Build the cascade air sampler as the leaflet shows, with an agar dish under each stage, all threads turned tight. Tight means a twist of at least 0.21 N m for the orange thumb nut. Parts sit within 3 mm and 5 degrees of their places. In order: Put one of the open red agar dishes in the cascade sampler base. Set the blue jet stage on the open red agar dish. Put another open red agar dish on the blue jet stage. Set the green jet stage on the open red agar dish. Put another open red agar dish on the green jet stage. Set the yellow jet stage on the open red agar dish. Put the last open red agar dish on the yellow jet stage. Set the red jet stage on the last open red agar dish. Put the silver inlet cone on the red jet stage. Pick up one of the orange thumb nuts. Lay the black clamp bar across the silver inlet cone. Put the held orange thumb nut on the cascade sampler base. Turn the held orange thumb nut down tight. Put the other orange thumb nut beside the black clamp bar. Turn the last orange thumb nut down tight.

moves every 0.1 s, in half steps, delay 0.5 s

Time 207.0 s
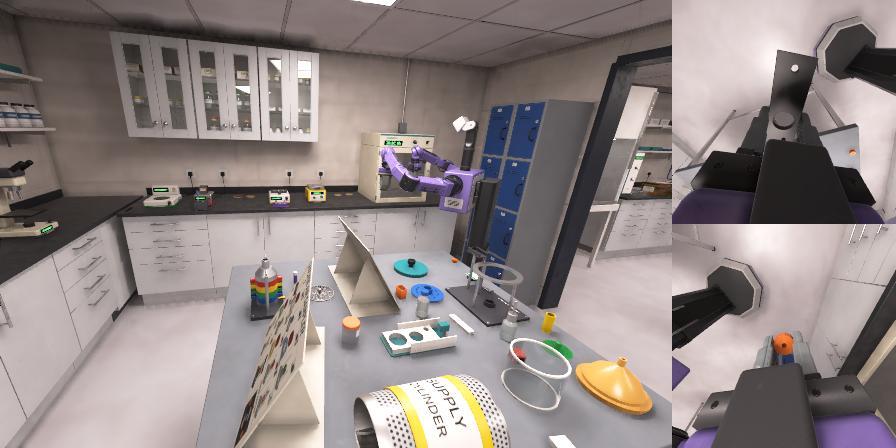C518 R643585792500600500440500580026e707558829 L578585697500600500597500478042e601561620

R501498498 B553505577
B550505574
B547504569
L503498500 B544504563
R504498501 B541503559
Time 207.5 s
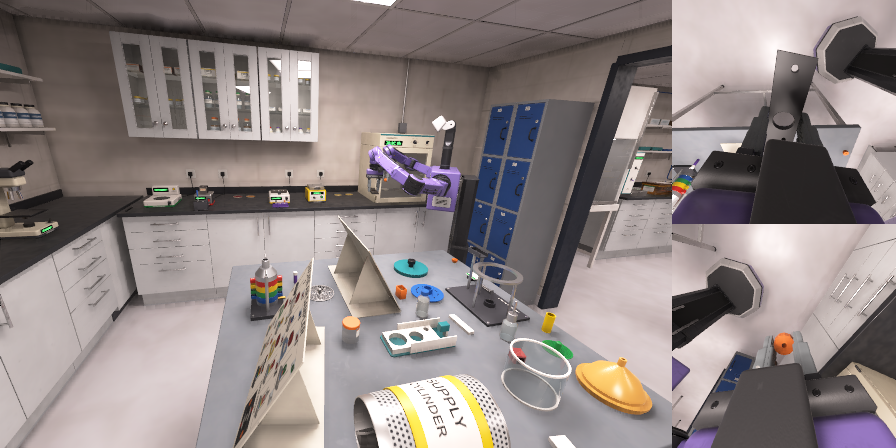C518 R589585778500600500418500558026e640558833 L558585667500600500600500509042e604561602

B537503553
B532503546
B528502540
R504498501 L504498501 B524502531
R503498502499502502500 L503498502 B519501524
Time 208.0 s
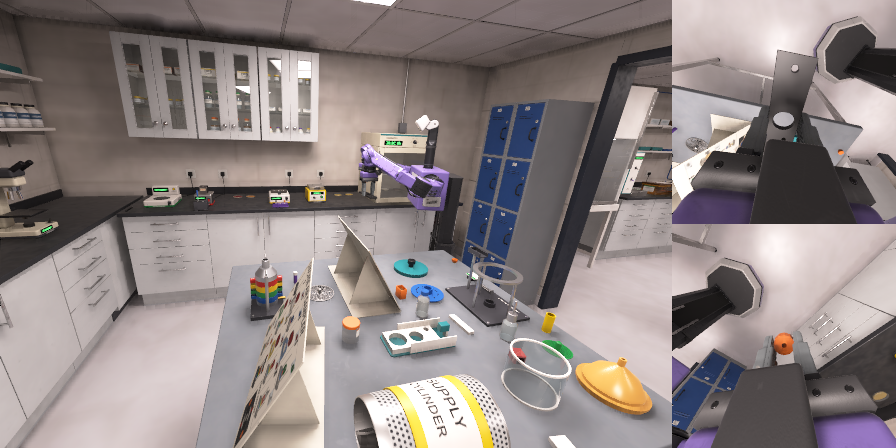C518 R551585754500600500406500535026e587558820 L549585639500600500594500534042e610561588

L502498504500502500500 B514501518
R504500505 L501498506 B509501511
B504501506
B503501503
R503498502 B508501504
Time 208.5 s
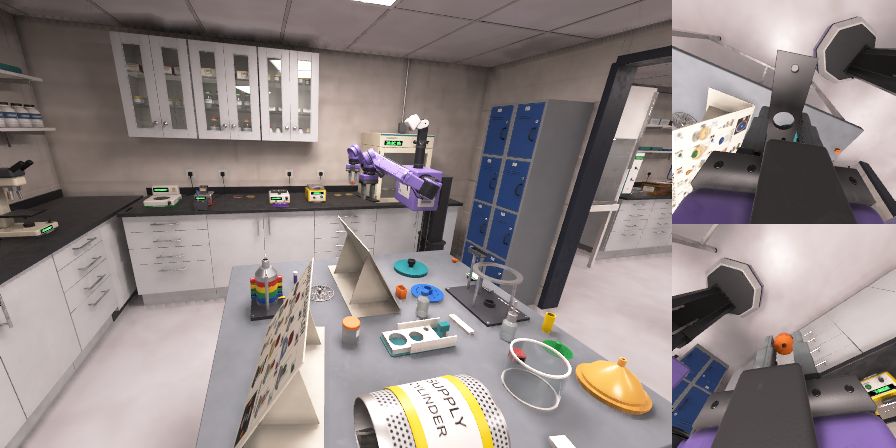C518 R530585734500600500402500519026e558558808 L547585620500600500587500549042e614561581

B516501506
B525501504
R490504497501500498500 B532501502
B539501500
B546500501
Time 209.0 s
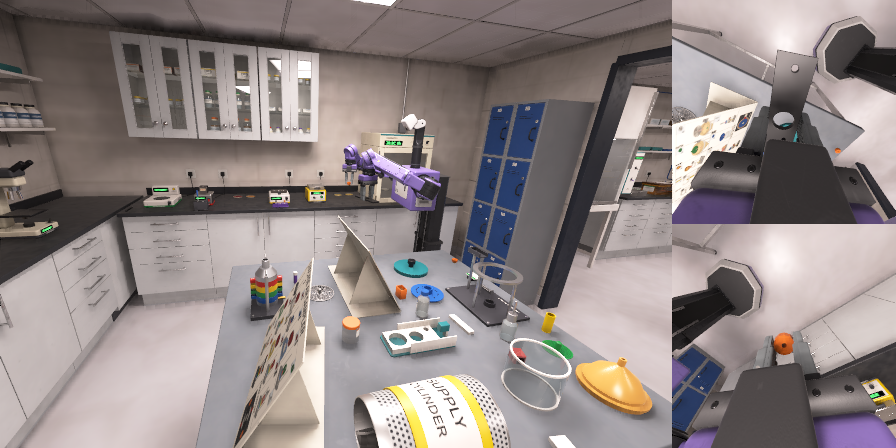C518 R527585731500600500402500517026e552558805 L546585618500600500586500551042e614561579

B552500502
B557500504
B562500507
B567500508
B571499510
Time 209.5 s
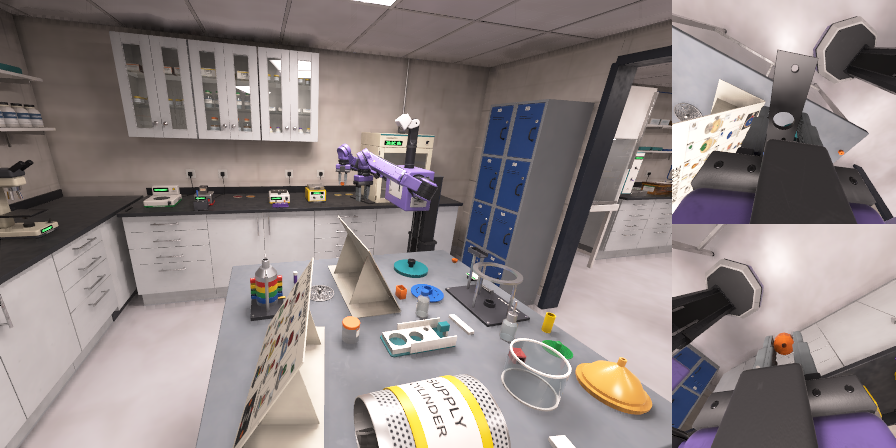C518 R511585723500600500401500513026e532558798 L535585610500600500584500554042e602561575

R498500499 B573499512
B575499514
B576500517
B577500517
B576500518
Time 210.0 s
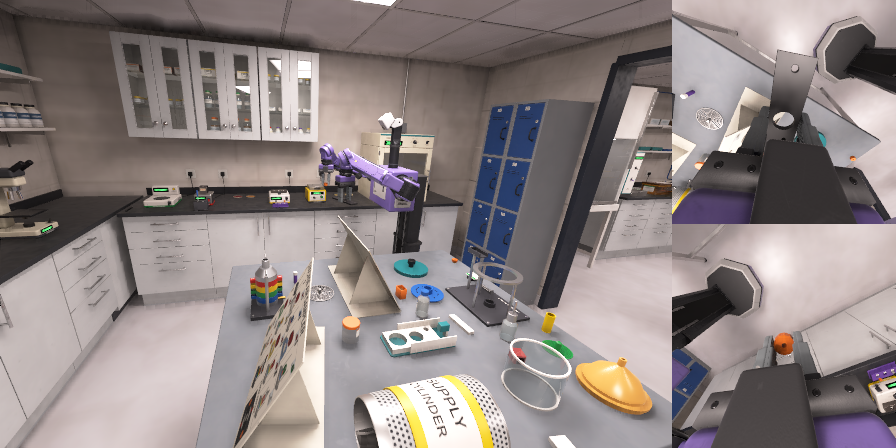C518 R480585711500600500400500509026e497558786 L509585599500600500582500558042e577561566

B575500517
B572500518
B570500518
B566500517
B562500517
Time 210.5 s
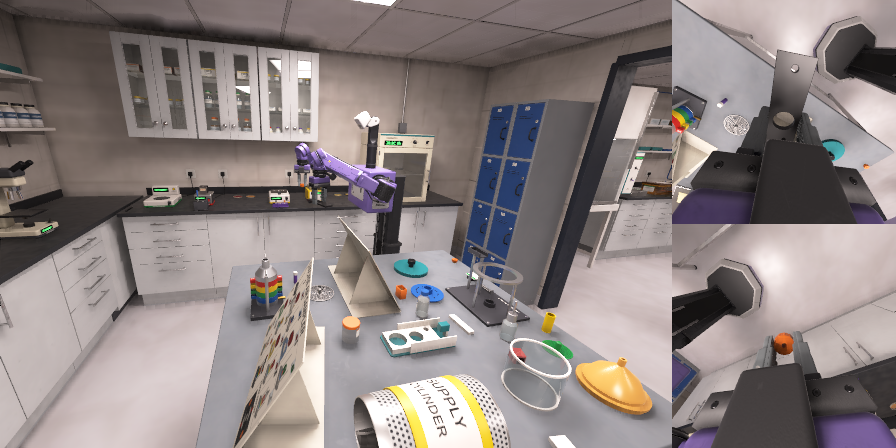C518 R442585693500600500400500504026e455558769 L477585584500600500579500562042e547561554

B556500515
B550500514
B544500511
B538500510
B530500508
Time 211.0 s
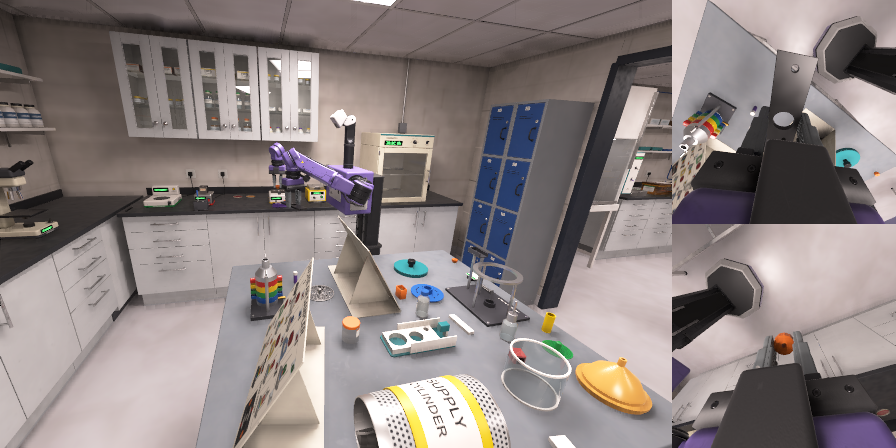C518 R408585675500600500400500498026e418558751 L449585567500600500575500566042e521561542

B522500506
B515500504
hold
hold
hold
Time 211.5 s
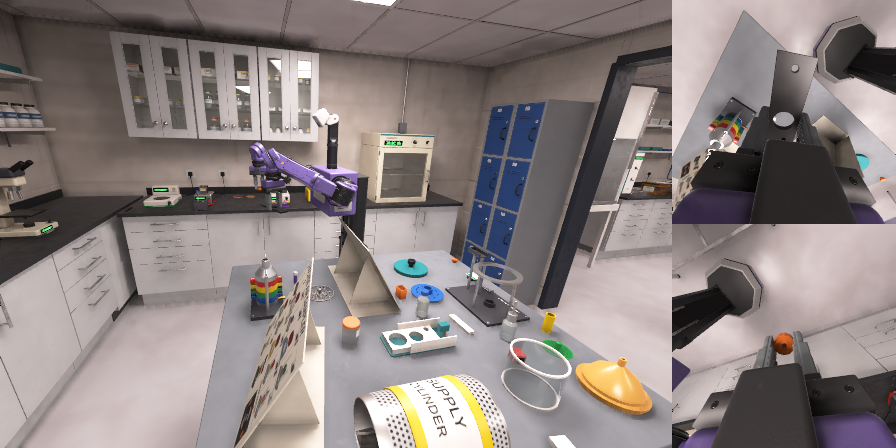C518 R387585661500600500400500494026e395558739 L432585555500600500572500569042e507561533

hold
hold
hold
hold
hold
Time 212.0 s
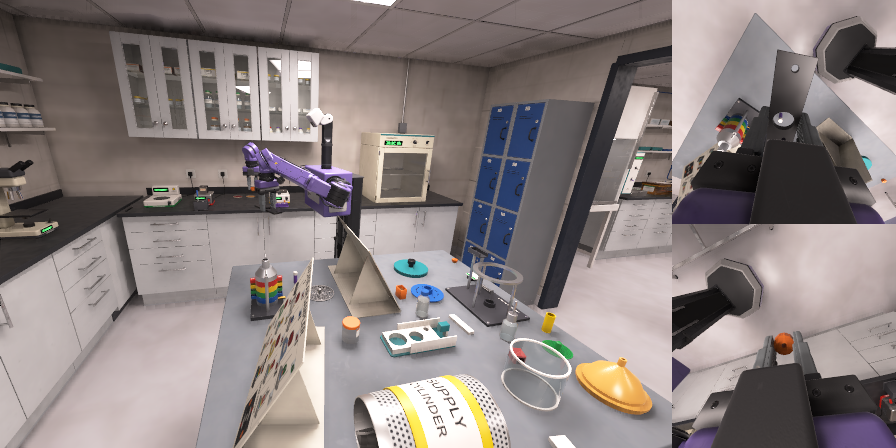C518 R382585658500600500400500493026e391558737 L429585552500600500572500570042e504561532

hold
L507504485500484500500
L507510468500466500500
L512516448500448500500
L514520438500438500500
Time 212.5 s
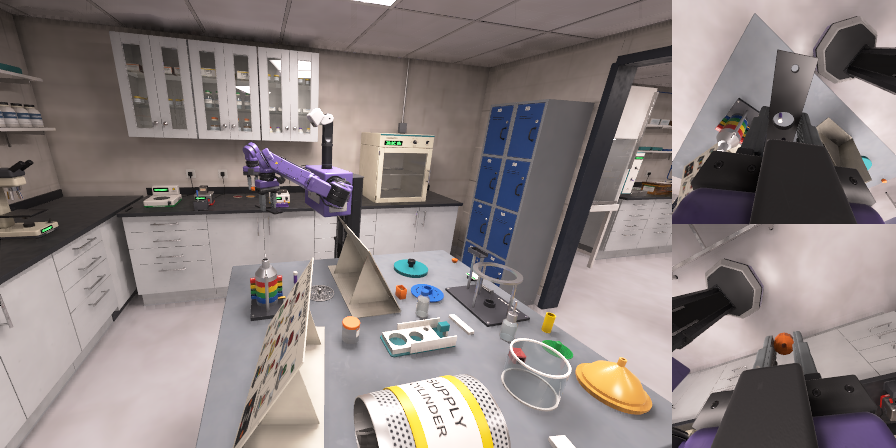C518 R382585658500600500400500493026e391558737 L428585552500600500572500570042e504561532

L518522433500432500500
L518522431500430500500
L518522431500428500500
L518522431500428500500
L517522432500430500500e518514499
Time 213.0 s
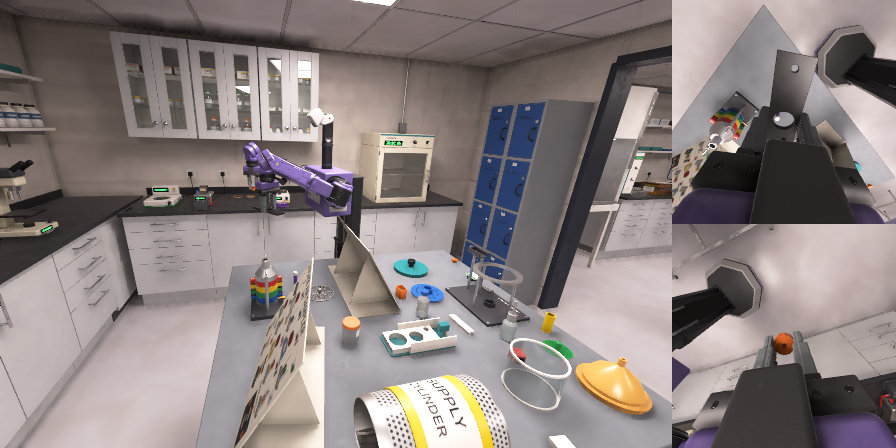C518 R383585658500600500400500493026e391558737 L430587547500600500557500582042e508562532

L518522431498430499500
L518522431498430499500
L518522431498430499500
L517522432499430502500
L517522432499430502500
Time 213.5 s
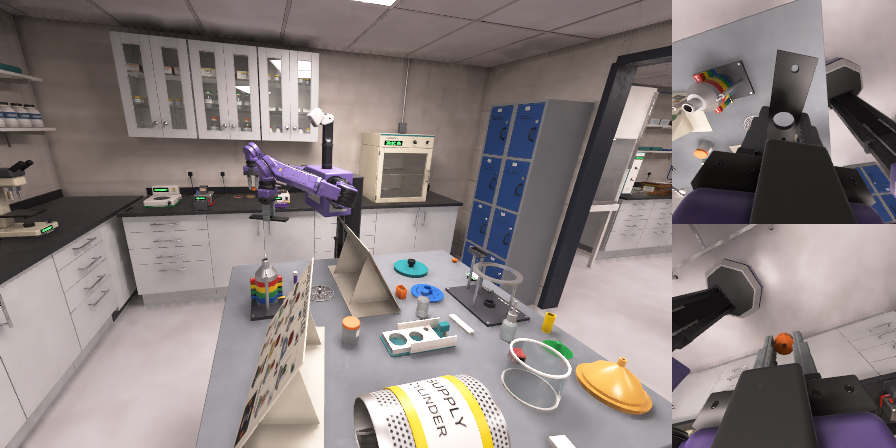C518 R383585658500600500400500493026e391558737 L434592532500600501508499600042e514563532

L517522432499428502500
L518522431500428500500
L518522431498430499500
L517520432498430499500
L518520433498430499500
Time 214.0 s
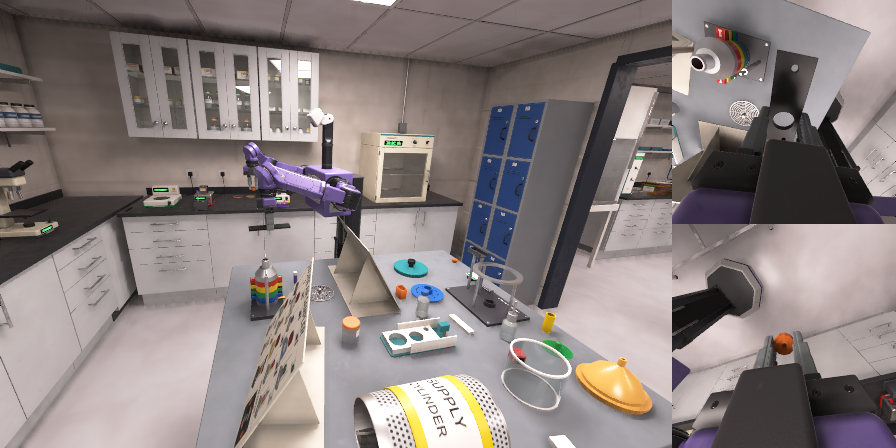C518 R383585658500600500400500493026e391558737 L437597518500600501458500591042e517565532

L517520432499430502500
L519522432499430502500
L518522431499430502500e491508498
L518522431498430499500
L517522432498430499500
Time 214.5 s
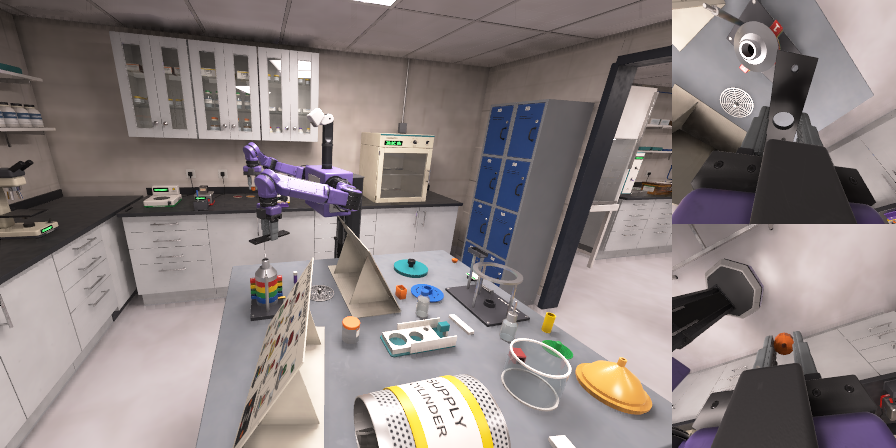C518 R383585658500600500400500493026e391558737 L441602503501600500418500557042e517565532

L513520440498438499500
L513518450497446500500
L509512464499462502500
L507506475499474502500
L504502485500486500500
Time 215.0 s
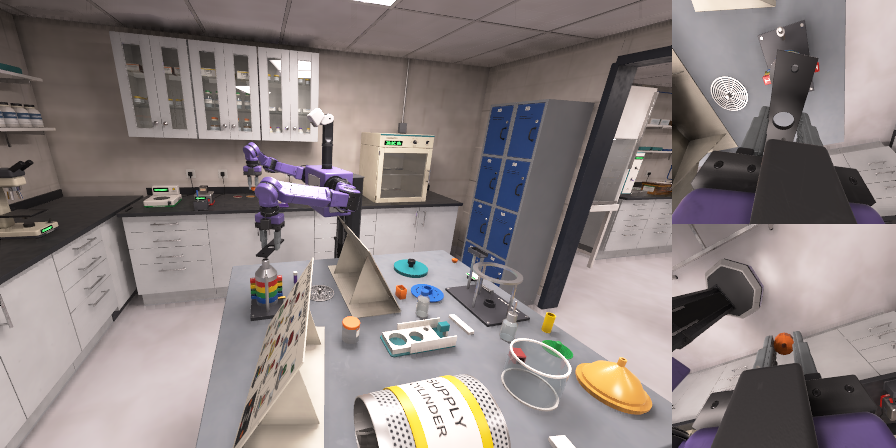C518 R383585658500600500400500493026e391558737 L445606488500600501400500509042e515566531

hold
hold
hold
hold
hold
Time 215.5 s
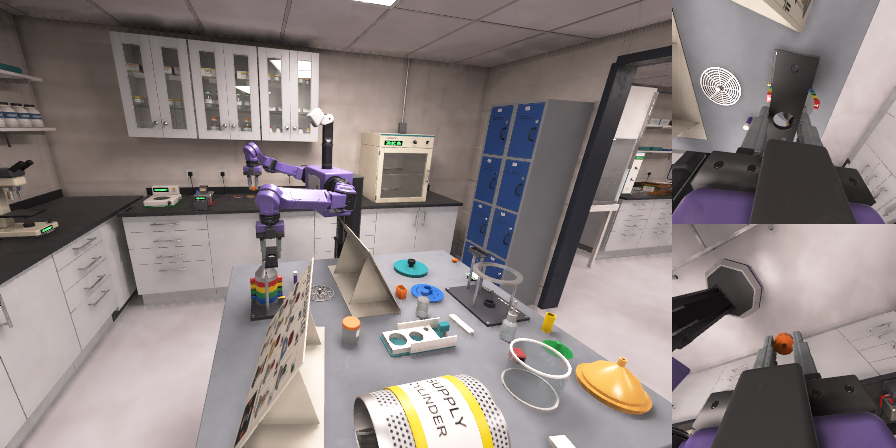C518 R383585658500600500400500493026e391558737 L447610479500600500403500477042e512565531

hold
L487476507
L475462513
L465480519
L465516519500502500500
L475532513
hold
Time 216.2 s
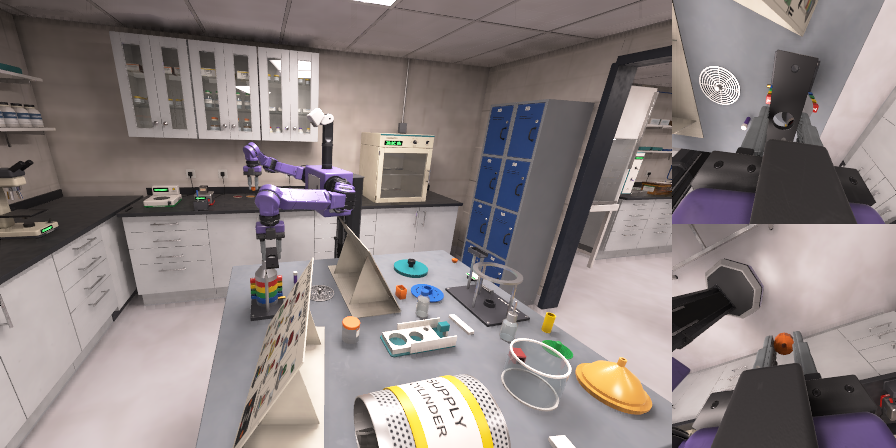C518 R383585658500600500400500493026e391558737 L447610479500600500403500475042e511565531

hold
hold
hold
hold
hold
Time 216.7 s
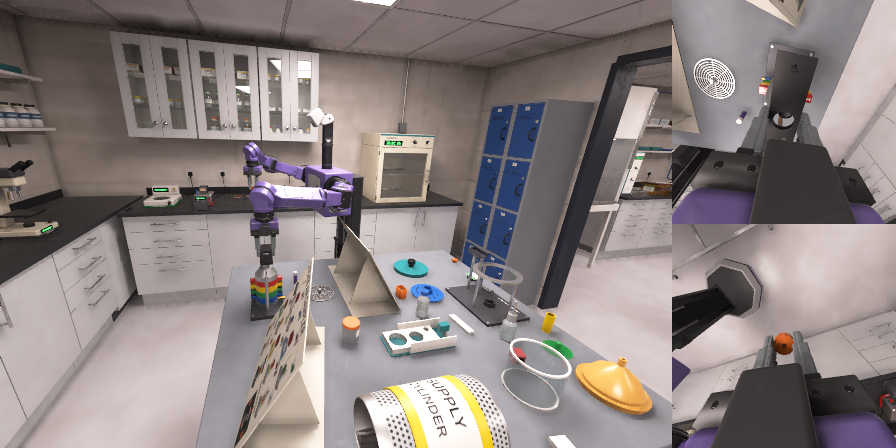C518 R383585658500600500400500493026e391558737 L441609482501600500403501476042e507565531

hold
hold
hold
hold
hold
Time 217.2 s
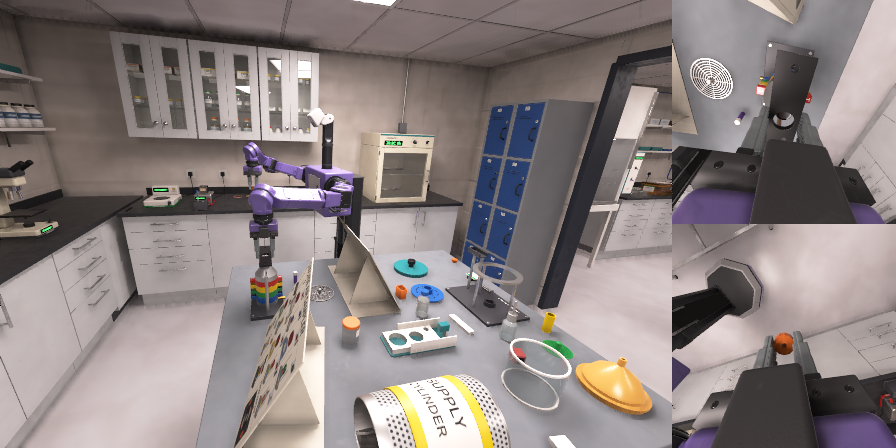C518 R383585658500600500400500493026e391558737 L441610482500600500403500476042e508565531

hold
L500502500
L502506501
L502510501
L502512501
L500514500
L500514500
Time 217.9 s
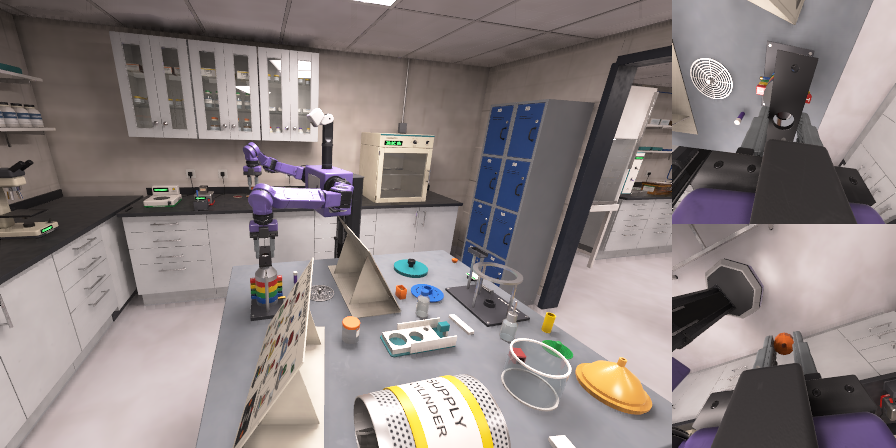C518 R383585658500600500400500493026e391558737 L441610482500600500403500476042e508565531

L500514500
L500514500
L500514500
L502514501
L502514501e501510498
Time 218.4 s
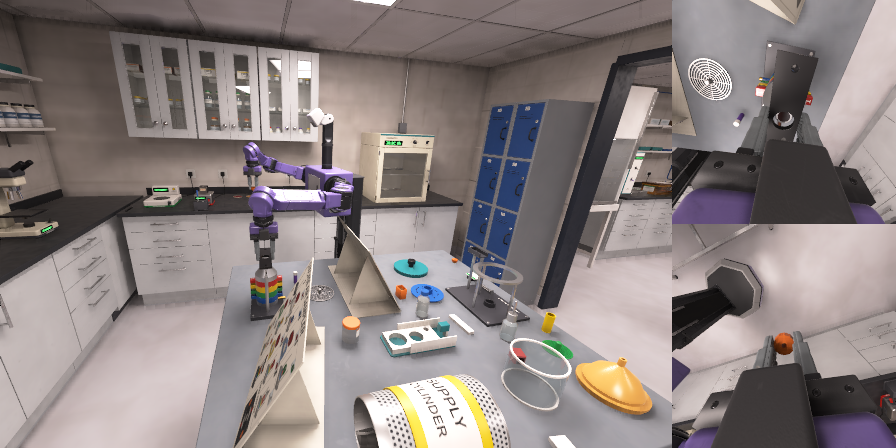C518 R383585658500600500400500493026e391558737 L441612482500600500403500476042e508565531

L502514501e500512497
L499514502
L499512502
L499514502
L500514500
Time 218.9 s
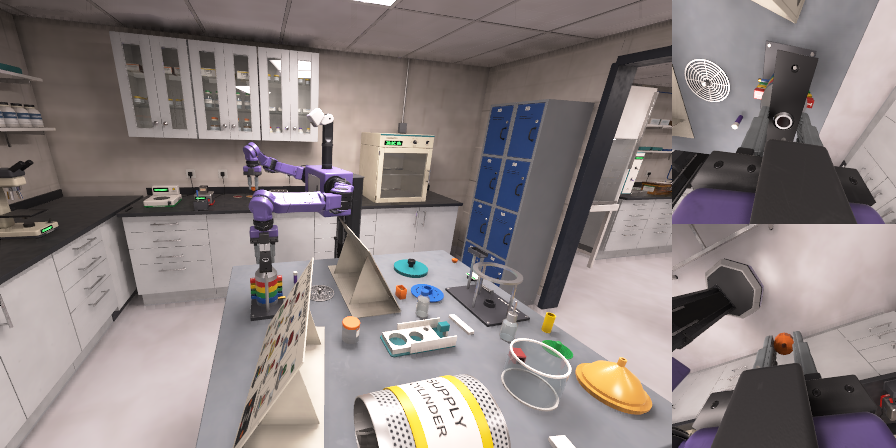C518 R383585658500600500400500493026e391558737 L441616482500600500403500476042e508566531

L500514500
L500512500
L500508500
hold
hold
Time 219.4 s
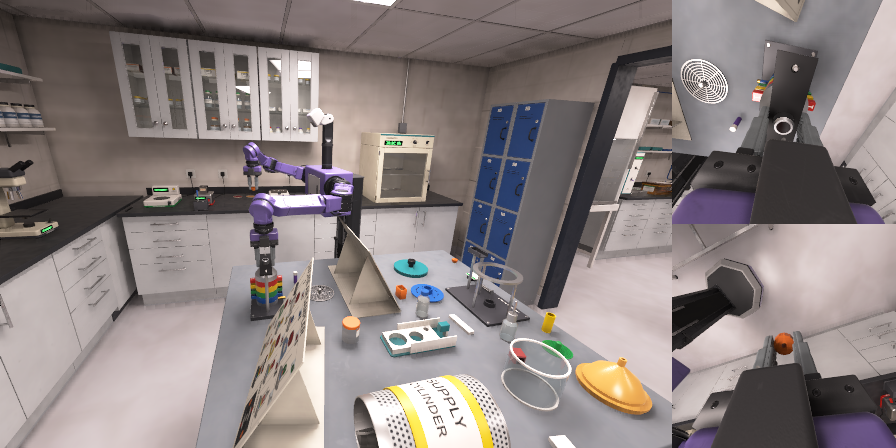C518 R383585658500600500400500493026e391558737 L441619482500600500403500476042e508568531

hold
L500500500500500500500
hold
hold
hold
hold
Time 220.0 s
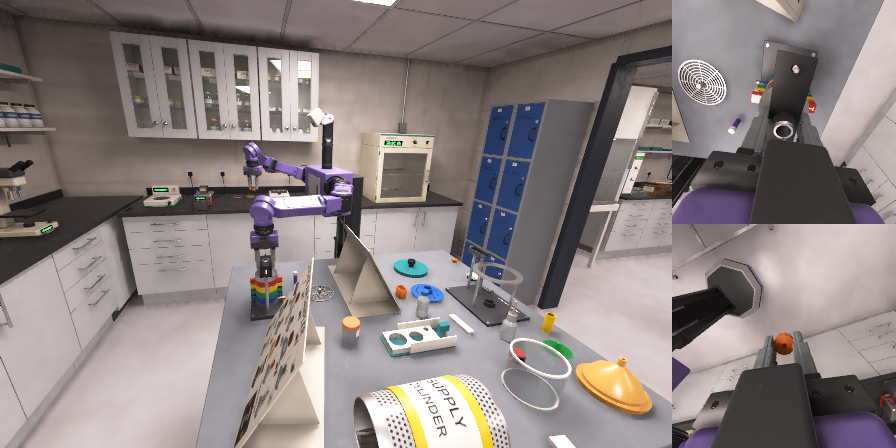C518 R383585658500600500400500493026e391558737 L441620482500600500403500476041e509568531

hold
hold
hold
L500500500500500500511
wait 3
L500494500
L500470500
L499442504
L497416513500502500500
L495408529500506500500
L492418557501520498500
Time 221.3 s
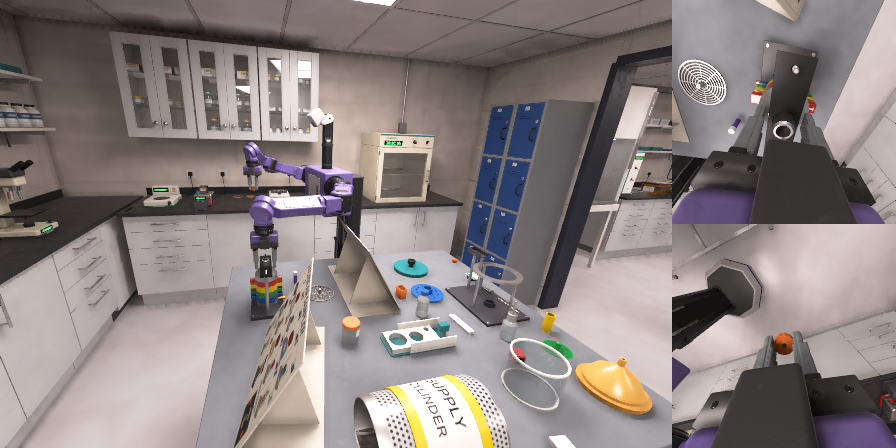C518 R383585658500600500400500493026e391558737 L441620482500600500403500476052e509568531

L488436582501532498492
L486454605501540498500
L481464617500542500500e527500501
L481468624501544498500e522504501
L481470627501544498500
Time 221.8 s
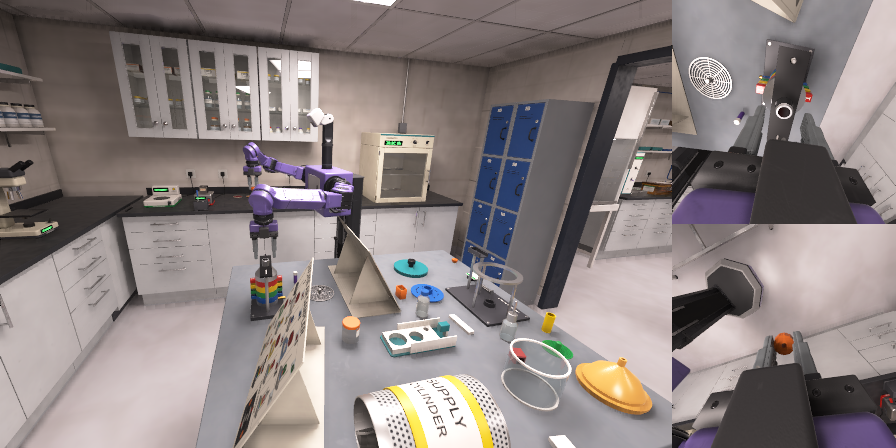C518 R383585658500600500400500493026e391558737 L440606485500600500403500478052e509564531

L481470627501544498500
L481470627501544498500
L480470625503544500500
L481470627503544500500
L481470627503544500500
